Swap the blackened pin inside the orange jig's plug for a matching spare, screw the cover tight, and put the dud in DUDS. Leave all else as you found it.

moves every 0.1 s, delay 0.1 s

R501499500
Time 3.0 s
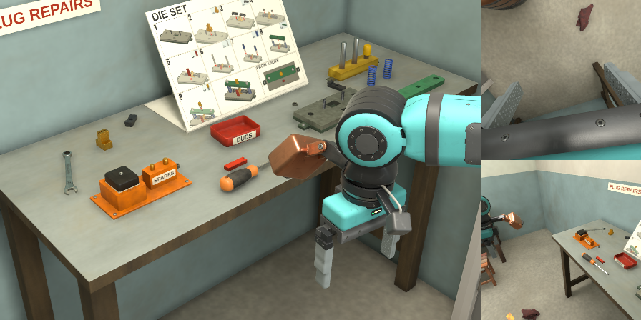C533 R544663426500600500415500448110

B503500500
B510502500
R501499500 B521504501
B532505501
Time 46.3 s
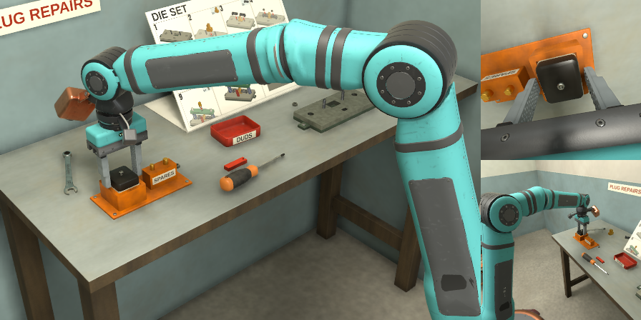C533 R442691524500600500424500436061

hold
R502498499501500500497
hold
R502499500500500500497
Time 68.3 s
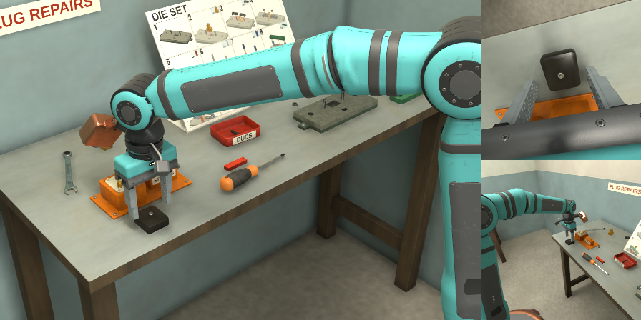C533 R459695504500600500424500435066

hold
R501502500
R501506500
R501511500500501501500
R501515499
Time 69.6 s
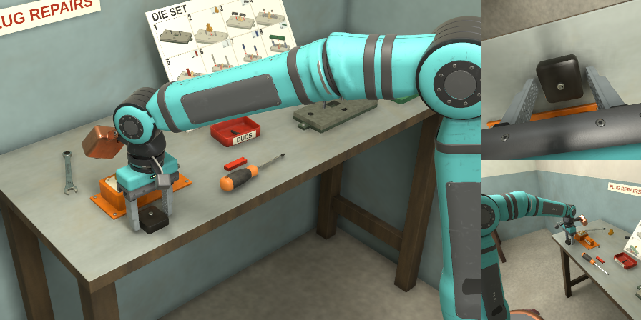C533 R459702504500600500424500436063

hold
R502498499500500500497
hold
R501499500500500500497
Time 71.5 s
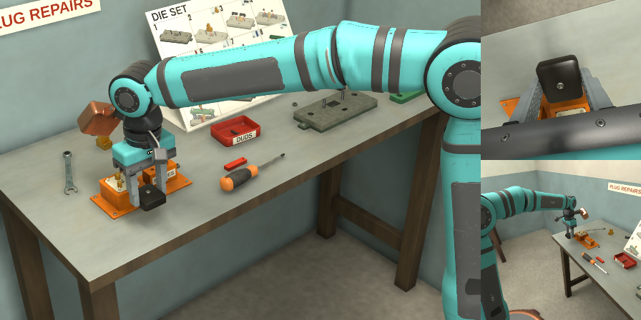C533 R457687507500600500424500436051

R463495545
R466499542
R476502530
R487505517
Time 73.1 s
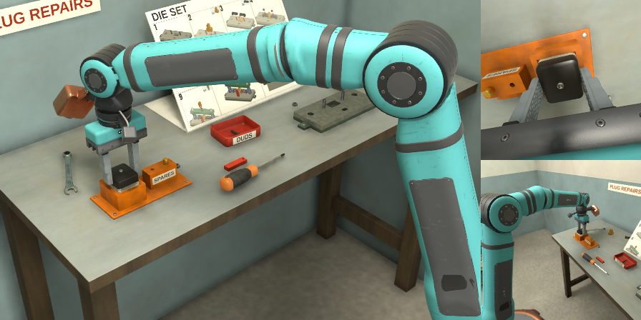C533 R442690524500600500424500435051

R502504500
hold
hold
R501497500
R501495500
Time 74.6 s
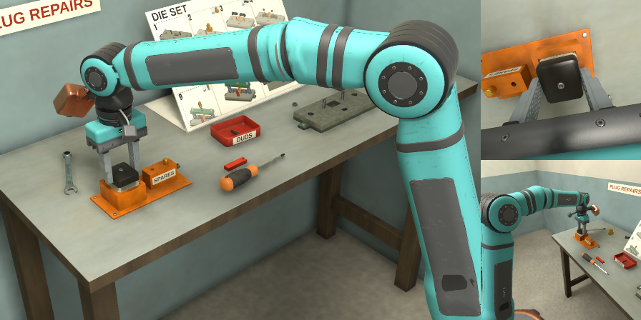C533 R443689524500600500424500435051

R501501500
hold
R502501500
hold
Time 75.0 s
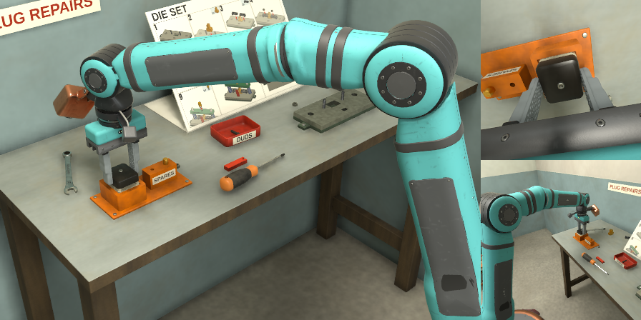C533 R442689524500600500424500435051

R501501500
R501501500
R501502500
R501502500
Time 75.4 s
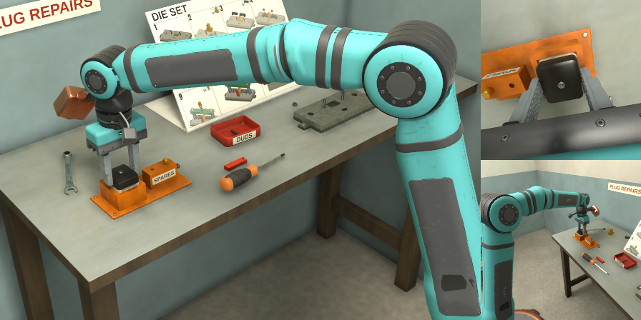C533 R442690524500600500424500435051

hold
R501501500
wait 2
R501500499500500500510
hold
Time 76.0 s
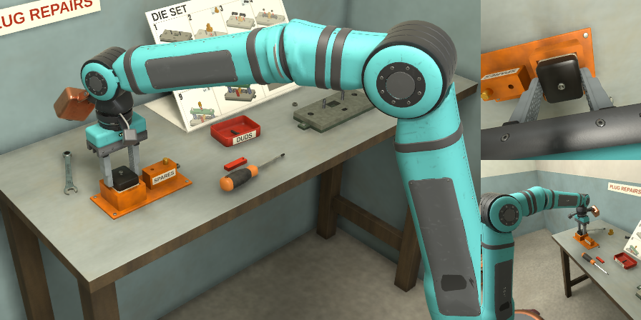C533 R442691524500600500424500435051

hold
hold
R502495500
R502491500
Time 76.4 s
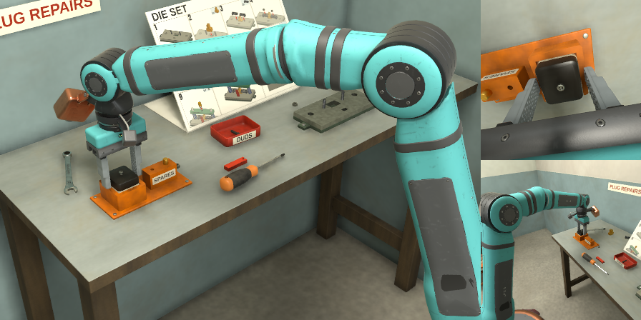C533 R442691524500600500424500435061

R501487500
R501485500
R500487500500487500500
R500491500500465501500
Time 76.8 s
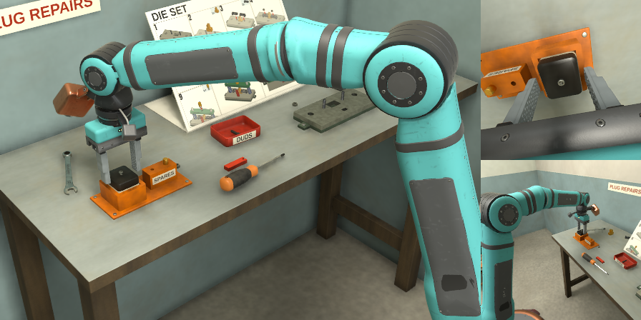C533 R442687524500600500425500433061

R501495500500444501500
R501498500500432500500
R502498500500430500460
R501499500500432500460
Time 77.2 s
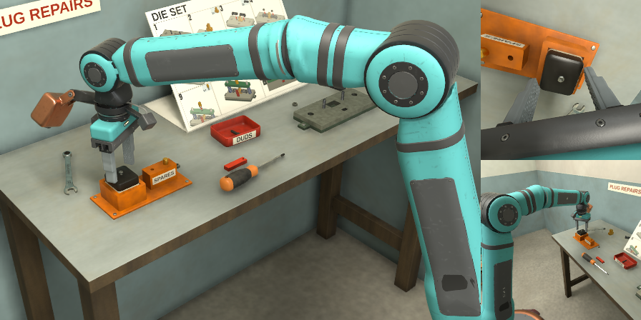C533 R442687524500600500485500401051

R501499500500435500469
R501499500500437500500
R501499500499437500500
R501499500499437500500
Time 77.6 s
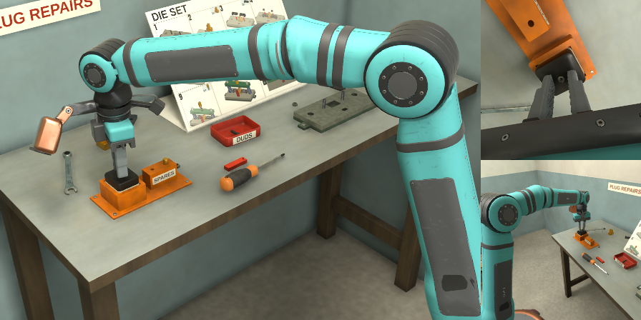C533 R442687524500600501556500417020

R501499500499437500500
R501500499500438500500
R501500499500438500500
R502500499500438500500
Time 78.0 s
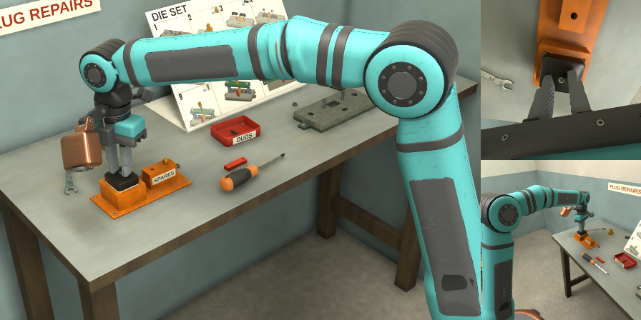C533 R442687524500600500597500474020

R501499500500437500500
R501499500500437500500
R501499500500437500500
R501499500500438500500
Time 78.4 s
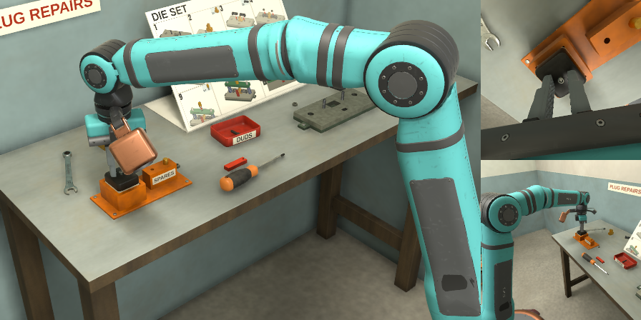C533 R442687524500600500589500545020

R502499500500449500500
R501499500500468500500
hold
hold
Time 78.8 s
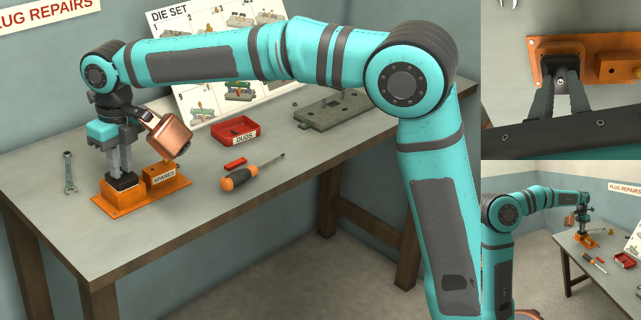C533 R442688524500600499560500580020

R501498499501500500480
hold
R502498499500500500500
hold
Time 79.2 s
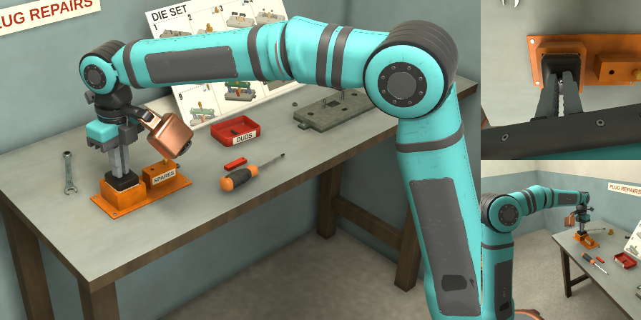C533 R442688524500600500560500580008

R501498500500512500500
R501498500500535500500
R501498500500556500500
R501498500500568500500
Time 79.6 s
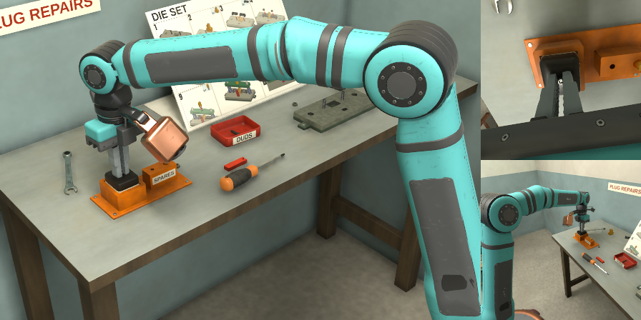C533 R442688524500600500581500558008

R501498500500571500500
R501498500500572501500
R502498500500573501500
R502498499500573501500
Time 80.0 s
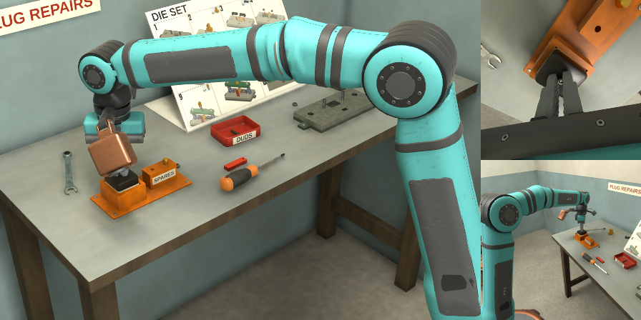C533 R442688524500600500598500480008

R501498499500573501500
R501498499500573500500
R501498500500573500500
R501498500500573501500
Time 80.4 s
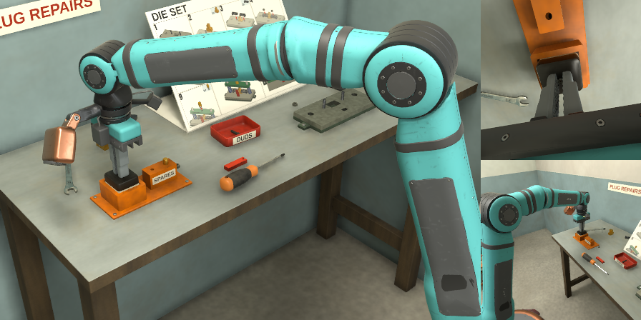C533 R442688524501600500550499414008

R501499500500572501500
R501499500501572501500
R501498500501572500500
R501498500501573500500
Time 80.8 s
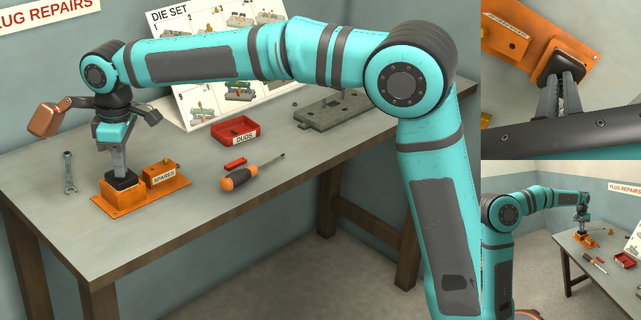C533 R442688524500600499470500405008

R501498500501573500500
R501499500501573500500
R501499500501573500500
R501498500500573500500
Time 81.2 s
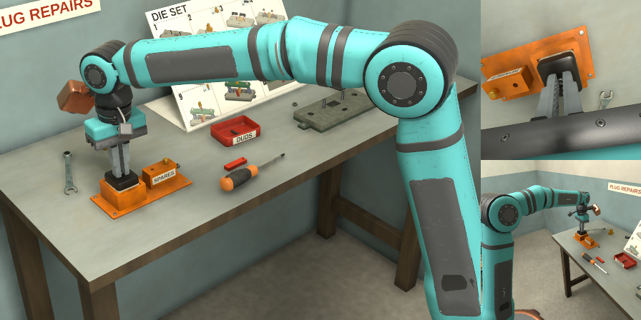C533 R442688524500600500409500458008

R501498500500573500500
R501498500500573500500
R501499500500572499500
R501498500500572499500
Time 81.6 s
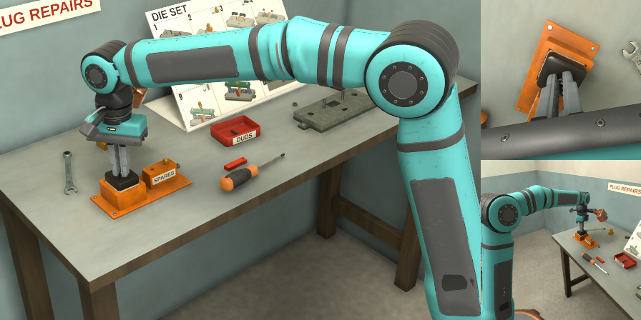C533 R442688524499600500408500540008

R501498500500572499500
R501498500500573499500
R501498500500573500500
R501498500500573500500
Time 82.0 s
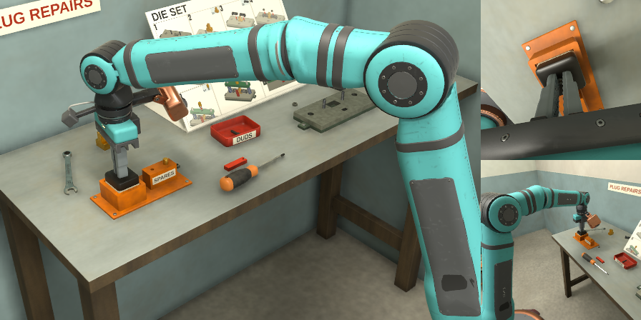C533 R442688524500600500468500595008

R501498500500560500500
R501498500499538500500
hold
hold
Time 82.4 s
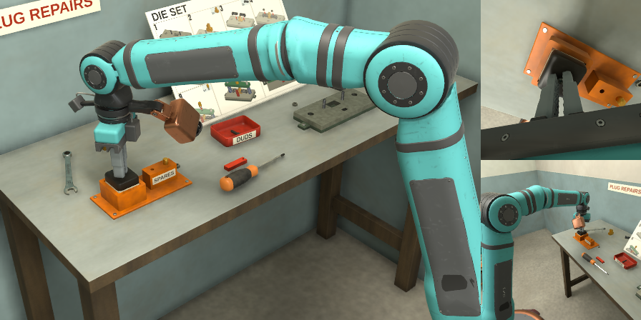C533 R442688524500600500521500598008

R501498500500501500500
hold
hold
R501499499500500500510
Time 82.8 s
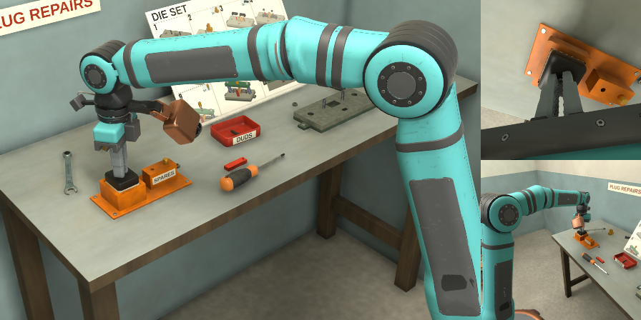C533 R442688524500600500522500598008

R501499499500500500507
hold
R502498500
R502498500500496500500
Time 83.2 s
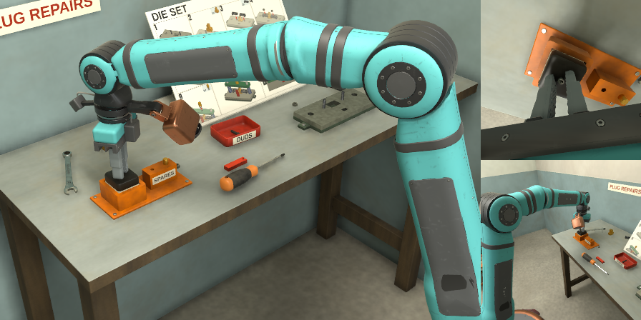C533 R442688524500600500522500598015

R502498500500477500500
R501498500500454501500
R501499500500436501500
R501498500500429501500
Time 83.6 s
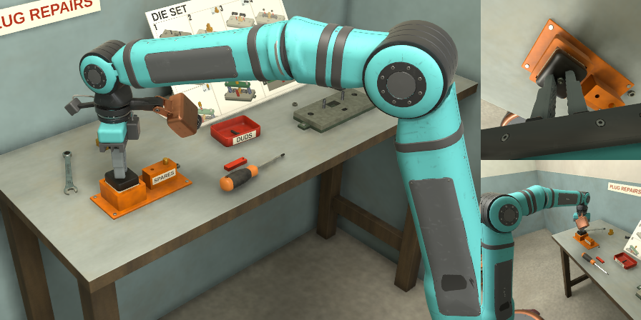C533 R442688524500600499482501598015

R501499499501428500500
R501498499501427501500
R501499499501427501500
R502498500500427501500
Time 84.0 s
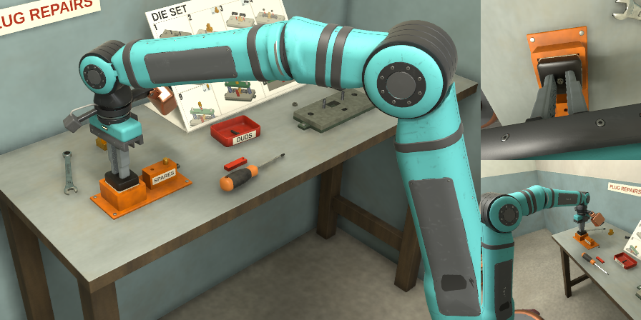C533 R442688524500600500415500553015

R502498500500428501500
R501498500500428501500
R501498499500428501500
R501498499501427501500
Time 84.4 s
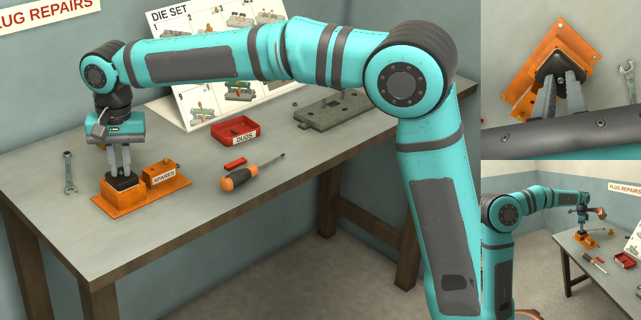C533 R442688524500600499404500473015

R502498499501427501500
R502498500500427501500
R502499500500427500500
R501499500500428500500
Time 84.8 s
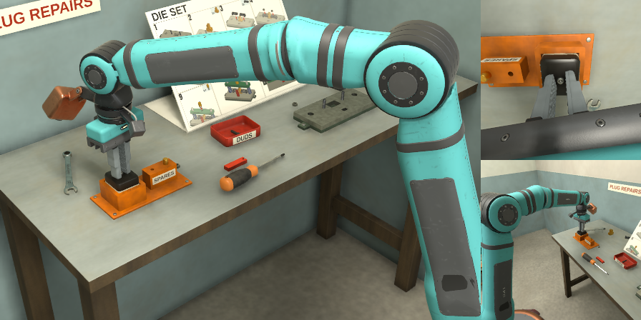C533 R442688524500600500456500410015

R501499500500428500500
R501498500500428501500
R501498500499427500500
R501498500499427500500
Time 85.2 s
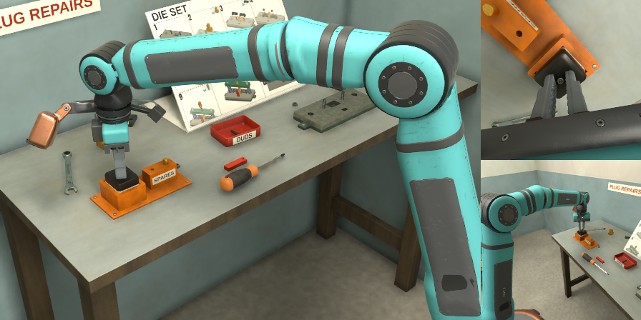C533 R442688524500600500537501407015

R501498500500427500500
R501498500500427500500
R502498499500427500500
R501499499500428500500
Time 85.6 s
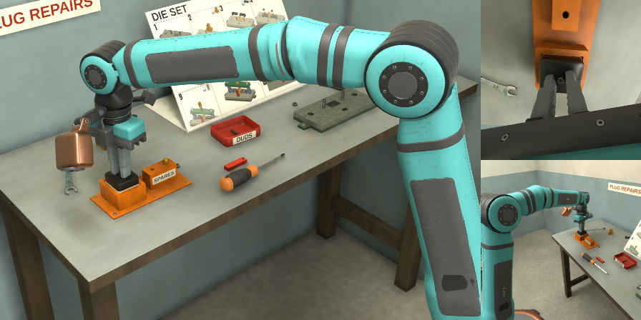C533 R442687524500600500594500466015

R501499499500428500500
R501499500500428500500
R501498500500427500500
R501498500500431500500
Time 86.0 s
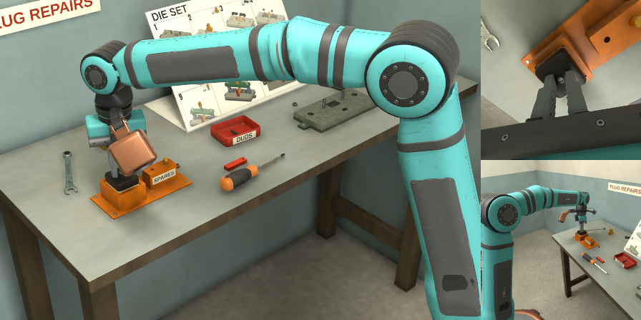C533 R442688524499600500589501546015

R501498500500450500500
hold
hold
R501498499501499499485
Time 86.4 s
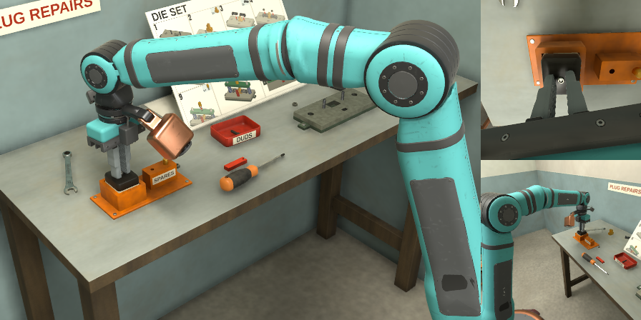C533 R442688524499600500560501580015

hold
R501499499500500500500
R502499500
R502499500500504501500
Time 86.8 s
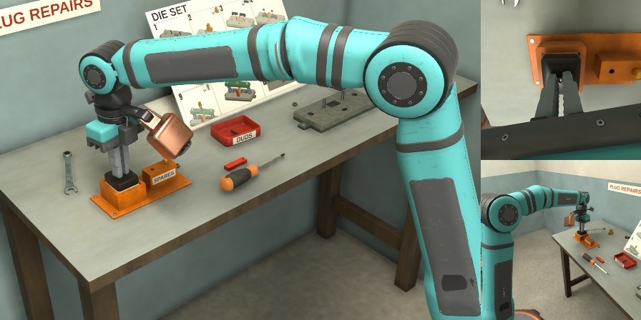C533 R442687524500600500560500580008

R502499500500523500500
R501499500500546500500
R501499500500563500500
R501499500500571500500
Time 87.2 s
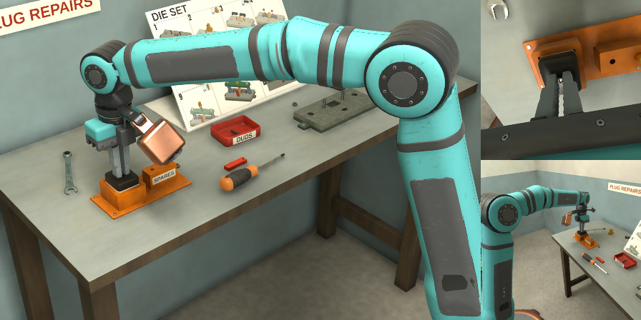C533 R442687524500600500587500550008

R501499499500572500500
R501499499499573500500
R501499499499572500500
R501499500499573500500
